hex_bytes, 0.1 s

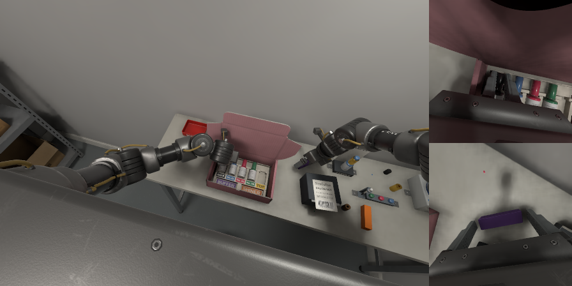R 415 765 391, -7 98 16, 92 0 40, 108. L 51 753 411, 13 90 42, 96 0 -28, 18. Base. Head 15 58. Camera 794, 0 84 54, 100 0 0

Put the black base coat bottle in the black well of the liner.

80080080080080080004C7EE8018347F77AE7FEFD3800800800800800
